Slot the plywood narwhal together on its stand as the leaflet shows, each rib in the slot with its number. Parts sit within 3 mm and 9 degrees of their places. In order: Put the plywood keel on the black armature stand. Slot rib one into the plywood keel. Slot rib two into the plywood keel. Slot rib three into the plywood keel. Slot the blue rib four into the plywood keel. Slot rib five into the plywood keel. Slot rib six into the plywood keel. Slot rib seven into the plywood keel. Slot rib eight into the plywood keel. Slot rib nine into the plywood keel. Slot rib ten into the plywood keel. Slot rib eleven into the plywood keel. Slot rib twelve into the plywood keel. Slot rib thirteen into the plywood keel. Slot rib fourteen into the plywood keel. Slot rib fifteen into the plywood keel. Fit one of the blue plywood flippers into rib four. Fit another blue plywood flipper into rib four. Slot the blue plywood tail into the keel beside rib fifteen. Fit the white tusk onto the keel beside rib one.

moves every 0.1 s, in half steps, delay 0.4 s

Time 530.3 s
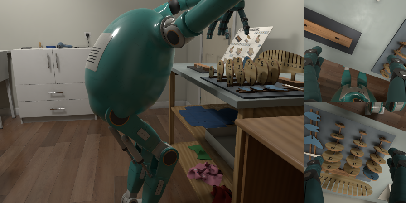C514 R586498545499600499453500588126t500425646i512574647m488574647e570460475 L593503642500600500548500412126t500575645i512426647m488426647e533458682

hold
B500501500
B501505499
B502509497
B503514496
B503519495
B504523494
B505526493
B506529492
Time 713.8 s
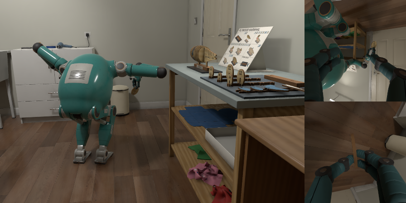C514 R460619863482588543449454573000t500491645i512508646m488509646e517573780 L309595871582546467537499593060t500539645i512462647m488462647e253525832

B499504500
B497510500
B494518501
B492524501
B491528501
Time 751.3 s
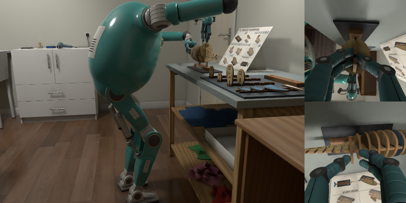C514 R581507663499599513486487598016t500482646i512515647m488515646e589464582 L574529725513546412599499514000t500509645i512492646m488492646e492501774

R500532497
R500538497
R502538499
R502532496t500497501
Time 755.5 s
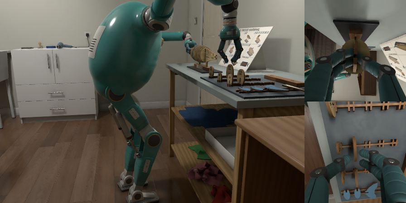C514 R586528552507600502599493514016t500482646i512516647m488516646e520445518 L574529725513546412599499514000t500509645i512492646m488492646e492501774

R505522504t500503500i500497500m500498500
R504526502498500501500t500504498i500497499
R501520502t500503500i500497500m500498500
R500514500t500505500i500495500m500496500
R500508500t500503501
Rt500504500i500496500m500496500
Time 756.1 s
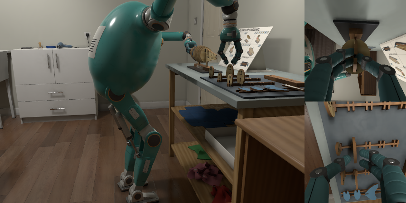C514 R587531552507600501599493514014t500484646i512515647m488515646e522446518 L574529725513546412599499514000t500509645i512492646m488492646e492501774

Rt500505500i500495500m500496500
Rt500503500i500495500m500496500
Rt500503499i500497499m500498499
R500498500t500511494i500492496m500492496
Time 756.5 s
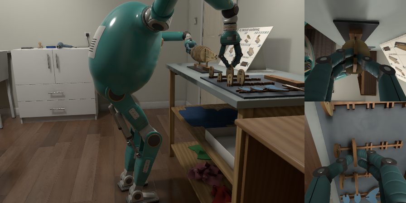C514 R587534552506600501599494514007t500488645i512511647m488512646e523446518 L574529725513546412599499514000t500509645i512492646m488492646e492501774

R500482500500498500500t500519489i500486492m500486493
R498460501500496500500t500521488i500484492m500484493
R498432504500484500500t500521489i500484492m500484493
R499412508500470500500t500520489
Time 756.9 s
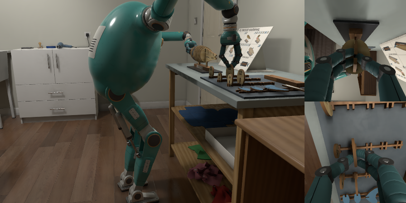C514 R587534553506600501599494514003t500489646i512509647m488510647e523446518 L574529725513546412599499514000t500509645i512492646m488492646e492501774

R500410517500462500500e486506495
R498418528500462500500e501512494
R498438548500462500500
R497458567500462500500
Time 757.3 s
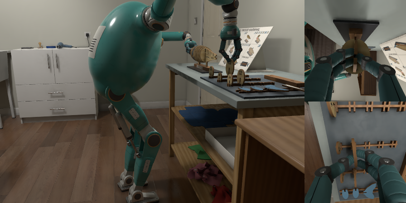C514 R587523553507600502597493523000t500491645i512508646m488509646e519445518 L574529725513546412599499514000t500509645i512492646m488492646e492501774

R495474585500462500500
R495484598500462500500
R495490602500460500500
R495490602500462500500
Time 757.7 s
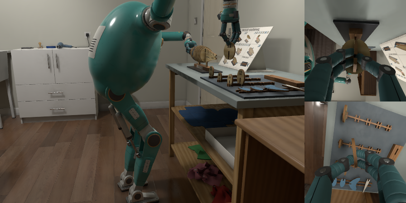C514 R586507561506600503587493549000t500491645i512508646m488509646e522447517 L574529725513546412599499514000t500509645i512492646m488492646e492501774

R494490604500462500500
R495490602500462500500
R495490602502462499500
R495488602502462499500
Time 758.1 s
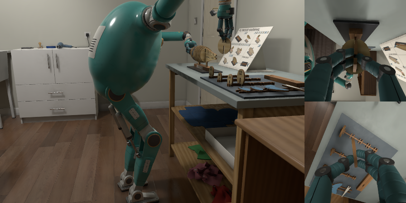C514 R586504579505600505571493570000t500491645i512508646m488509646e534449519 L574529725513546412599499514000t500509645i512492646m488492646e492501774

R494488601500462500500e592520579
R494490601500462500500e581512584
R494490601500462500500e574512592
R494490604500462500500
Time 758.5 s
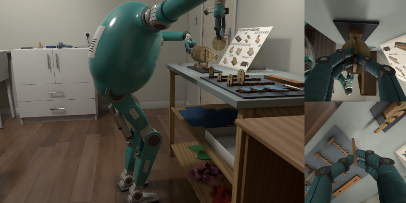C514 R584501604504600506545493589000t500491645i512508646m488509646e562457533 L574529725513546412599499514000t500509645i512492646m488492646e492501774

R495488602502460499500
R494492601502462499500
R494496596500466500500
R495502588500472500500
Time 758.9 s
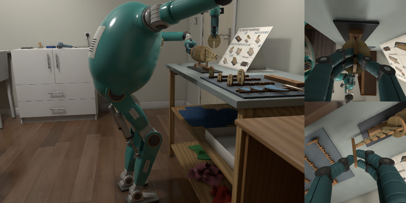C514 R583499626502600507518493598000t500491645i512508646m488509646e579460553 L574529725513546412599499514000t500509645i512492646m488492646e492501774

R496510562502484499500
R499512536
R501508514
hold
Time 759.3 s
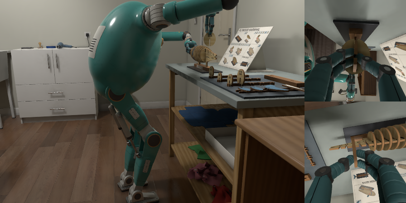C514 R582498648500600507490493599000t500491645i512508646m488509646e587462575 L574529725513546412599499514000t500509645i512492646m488492646e492501774

R500500500501500502500
hold
R500500500
R501502502502502499500e499494498
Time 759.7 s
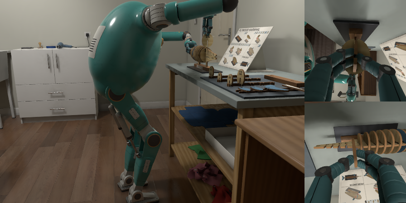C514 R582499655501600507486493599000t500491645i512508646m488509646e588463580 L574529725513546412599499514000t500509645i512492646m488492646e492501774

R503506500502504499500e498494494
R503506500
R503504500502504499500
R503512500
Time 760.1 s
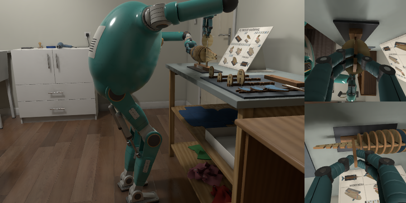C514 R582499655500600508486492599000t500491645i512508646m488509646e588463579 L574529725513546412599499514000t500509645i512492646m488492646e492501774

R500516500
R500528500
R500538500
R502542499
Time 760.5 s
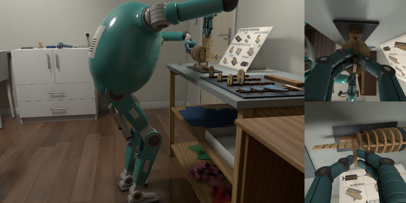C514 R582501655501600509489491599000t500491645i512508646m488509646e588463578 L574529725513546412599499514000t500509645i512492646m488492646e492501774

R502540499
R502536499
R500532500
R500528500
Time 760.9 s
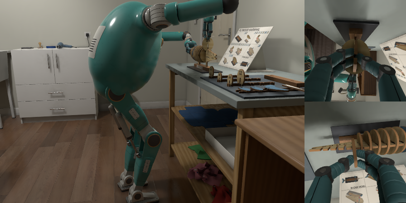C514 R582507655501600509489491599000t500491645i512508646m488509646e589467577 L574529725513546412599499514000t500509645i512492646m488492646e492501774

R500524500
R500516500
hold
hold
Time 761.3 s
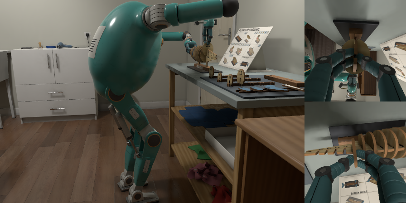C514 R583513655501600509489491599000t500491645i512508646m488509646e589469577 L574529725513546412599499514000t500509645i512492646m488492646e492501774

hold
Rt500510495i500491496m500491496 Li500516492m500518491
Rt500499500i500499500m500499500
Rt500498500i500501500m500501500
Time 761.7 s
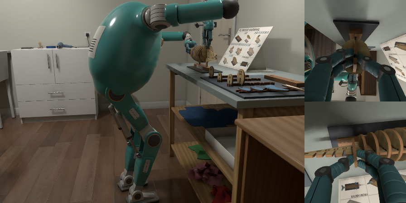C514 R583516655501600509489491599000t500491645i512508646m488509646e589471576 L574529725513546412599499514000t500509645i512492646m488492646e492501774

Rt500498500i500502500m500503500
Rm500502500
hold
R500488500503498500500t500496500i500505500m500504500
R498466501508496501500t500495500i500505500
R497462510511494502500
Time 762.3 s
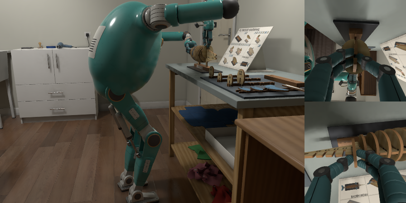C514 R583516655501600509489491599004t500489645i512510646m488511646e589471576 L574529725513546412599499514000t500509645i512492646m488492646e492501774

R497478522510494503500
R499496523m500501500
R501506512i500501500
R500514503
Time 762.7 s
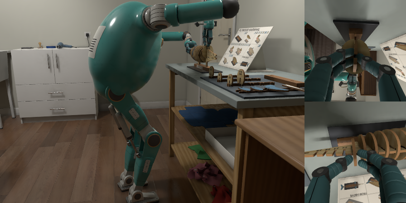C514 R582513655501599512488488599011t500486645i512513646m488514646e589470575 L574529725513546412599499514000t500509645i512492646m488492646e492501774

R499520498
R499526498t500499501
R502532499t500498501
R502532499
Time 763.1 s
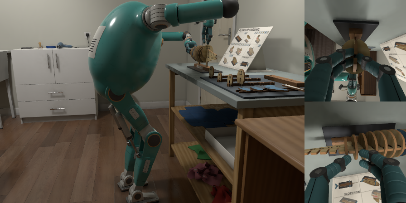C514 R582511659499599516485484598015t500483645i512515646m488515646e589470577 L574529725513546412599499514000t500509645i512492646m488492646e492501774

R502526496t500497502
R502518496
R500516497501500502500t500495503
Rt500493503
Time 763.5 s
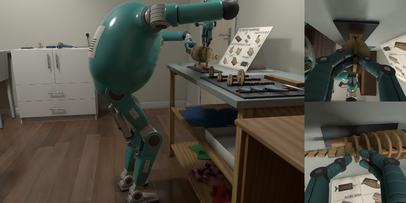C514 R582516659499599516485484598014t500485644i512516646m488516646e589473576 L574529725513546412599499514000t500509645i512492646m488492646e492501774

Rt500491504
Rt500490504
R499506498498502501500t500489504
R499490496498508501500
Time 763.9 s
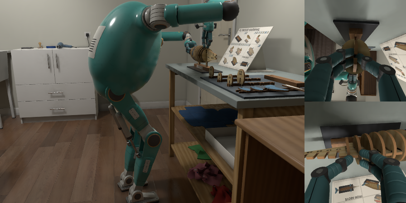C514 R582517658499599517485483598011t500488643i512516646m488516646e589474575 L574529725513546412599499514000t500509645i512492646m488492646e492501774

R502476476498518501500t500489504e493476478
R503464450501528502500t500498501
R505472425500534503500t500504499
R506496406497536502500t500506498
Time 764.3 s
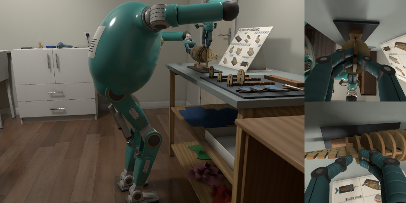C514 R582516658499599516488484598018t500481646i512516646m488516646e589473575 L574529725513546412599499514000t500509645i512492646m488492646e492501774

R506512396497534502500
R506514396498534501500
R506514396498534501500
R506514396497532502500
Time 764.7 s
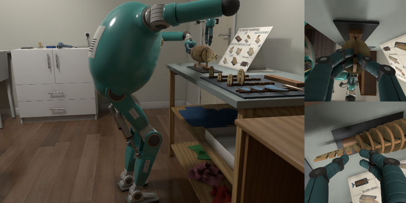C514 R583512643502599515512485598018t500481647i512516646m488516646e584468561 L574529725513546412599499514000t500509645i512492646m488492646e492501774

R508514395498532504500
R507514398500534503500
R509514397498534501500
R506514396497534502500
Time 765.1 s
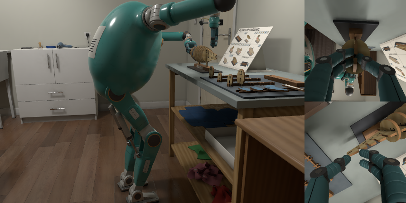C514 R585515620504599513536486592016t500482646i512516646m488516646e570464539 L574529725513546412599499514000t500509645i512492646m488492646e492501774

R506512396497534502500
R506512396498534501500e407460471
R508514395498532501500
R509514397498532501500
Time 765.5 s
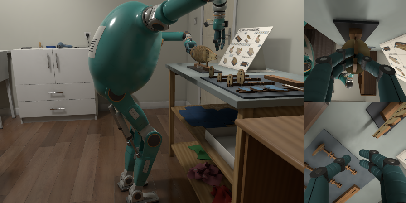C514 R586517600506599512556487582016t500483646i512516646m488516646e555458527 L574529725513546412599499514000t500509645i512492646m488492646e492501774

R509514397497534502500
R508514395497534502500
R506514396497534502500
R507514398498534501500
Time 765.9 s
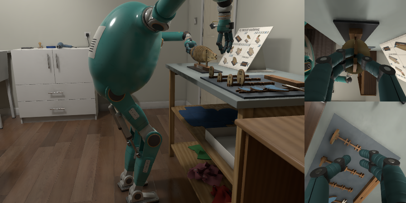C514 R587521575507599509577489563016t500483646i512516646m488516646e530447520 L574529725513546412599499514000t500509645i512492646m488492646e492501774

R508514395498534501500
R508512395497534502500e480496500
R507514401496532501500e489500498
R505516412498528501500e496502498
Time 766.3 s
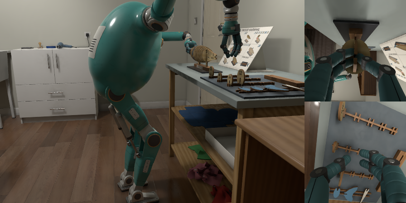C514 R589524552507600506591491541016t500483646i512516646m488516646e520442520 L574529725513546412599499514000t500509645i512492646m488492646e492501774

R505518432498522501500
R503520460
R503516483
R501508494
